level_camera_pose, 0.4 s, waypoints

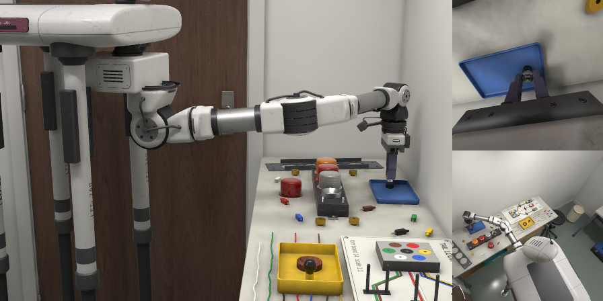R 464 483 1694, 0 100 -2, 10 2 100, 23. Base. Camera 1389, 0 24 97, 100 0 0
R616621673500600498510502600023 B500500500

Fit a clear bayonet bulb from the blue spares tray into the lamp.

R615608672500600498509502600017
